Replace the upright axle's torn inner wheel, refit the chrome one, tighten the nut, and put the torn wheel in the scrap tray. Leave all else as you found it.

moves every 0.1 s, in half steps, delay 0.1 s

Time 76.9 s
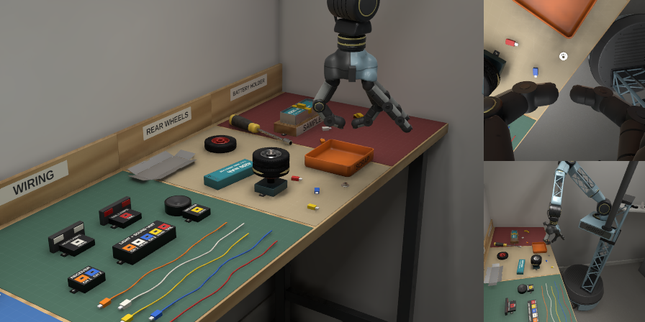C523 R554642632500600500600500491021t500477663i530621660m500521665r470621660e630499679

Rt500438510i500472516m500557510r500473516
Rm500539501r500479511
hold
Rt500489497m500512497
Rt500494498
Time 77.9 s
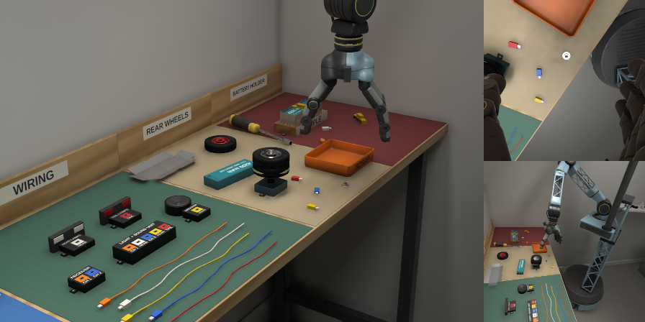C523 R550642632500600500598500479143t500415676i530583678m500581678r470582678e626500676

R415500491500574500500t500508500i500490500m500490500r500490500
R410500490501580502500t500507500i500490500m500490500r500490500e435510460
R407498490501582502500t500506500i500489500m500489500r500490500
R407500490501580502500t500506499i500489500m500491500r500489500
R410502490501578502500t500507499i500496500m500496500r500496500
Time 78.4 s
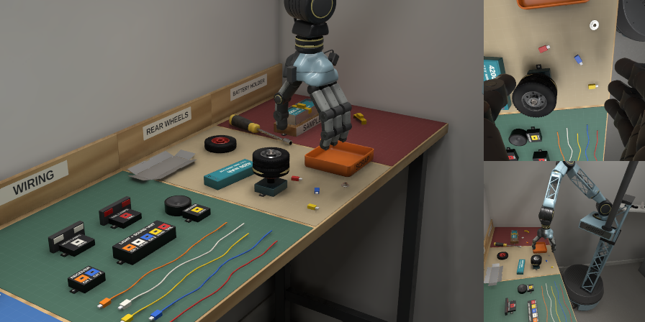C523 R527642630500600500560499420115t500427677i530566678m500565678r470567679e608503666

R417510490500572500500t500508499i500496500m500497500r500496500
R445532495500550500500t500501500i500499500m500499500r500500499
R474556499501524502500t500502501i500495500m500496500r500496500
R494568499t500499500i500499500m500499500r500499500
R500564500t500504500r500499500e477538506
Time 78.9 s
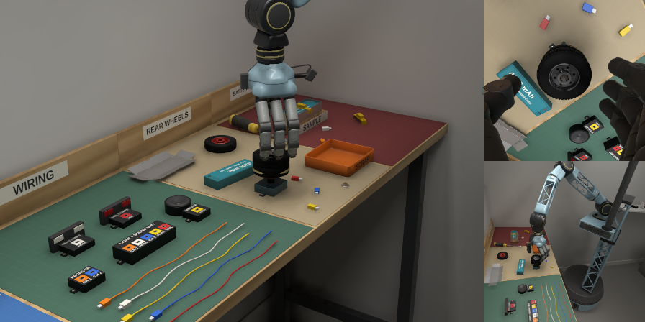C523 R511651628501600500518500402104t500432676i530560678m500560678r470561678e595511659

R503550500t500506500i500498500m500498500r500498500
R501532502t500512500i500494500m500495500r500494500
R502514499t500503500i500497500m500497500r500498500
Rt500503500i500496500m500496500r500496500
Rt500504500i500494500m500494500r500494500
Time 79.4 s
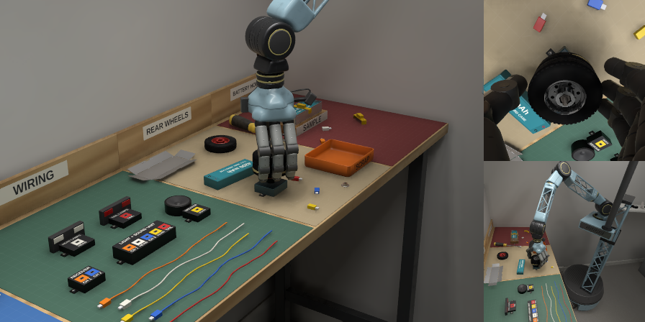C523 R511660628500600500518500402093t500440676i530556678m500557678r470557678e593516660

Rt500508500i500491500m500490500r500490500
Rt500510500i500489500m500489500r500489500
Rt500509500i500489500m500500499r500489500
Rt500503500i500488500m500502500r500489500
Ri500499500m500497500r500499500
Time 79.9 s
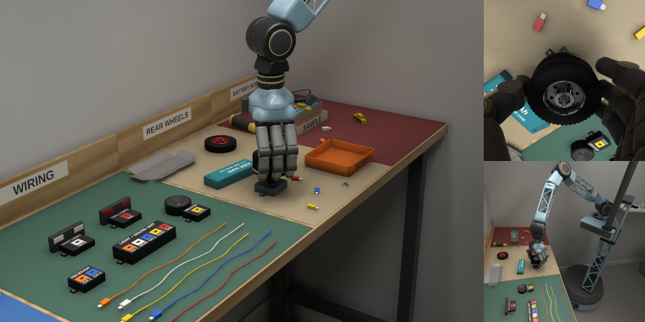C523 R511660628500600500518500402080t500448677i530543678m500551678r470543678e593516660

Rt500509498i500499499m500490499r500499499
Rt500518497i500495499m500488499r500496499
Rt500520497i500493499m500488499r500494499
Rt500521497i500490499m500484499r500491499
hold
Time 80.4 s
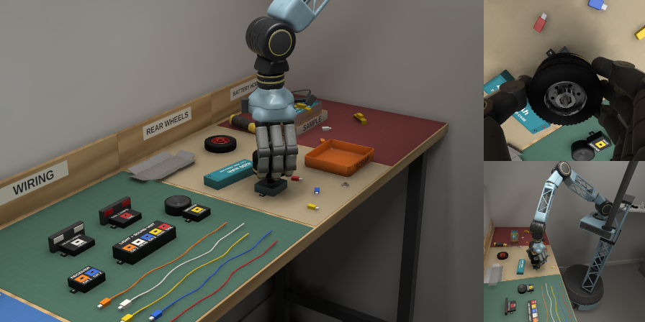C523 R511661628500600500518500402077t500450676i530540678m500550678r470540678e593516660

hold
R502490499t500521497
R500480500
R500462500
R502448499500502500500
R502440499
R502440503
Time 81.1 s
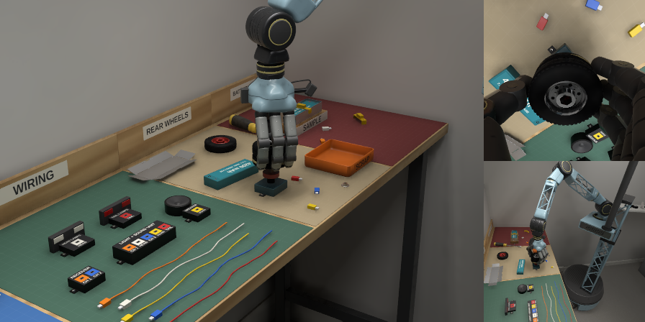C523 R511652628500600500518500402077t500450676i530540678m500550678r470540678e597509659

R503450518
R505460538
R509478567
R510492586
R512500597e532516546
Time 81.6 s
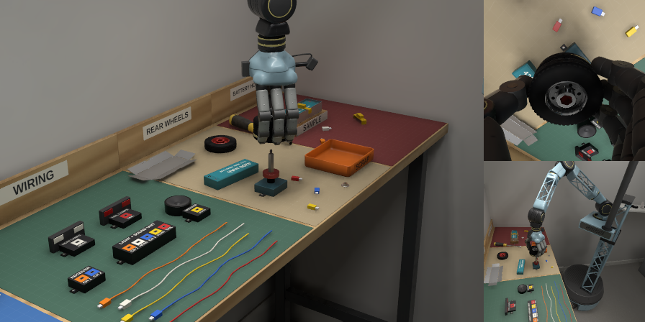C523 R513642639500600500518500402077t500450676i530540678m500550678r470540678e604506664

R512502597
R513502594
R511504588
R506524564
R503546539
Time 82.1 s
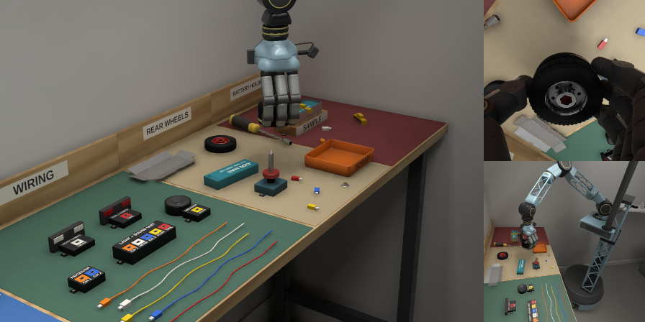C523 R516643663500600500518500402077t500450676i530540678m500550678r470540678e611511675

R502566516
R502574503
R502574499
R502568499e480544509
R500550500
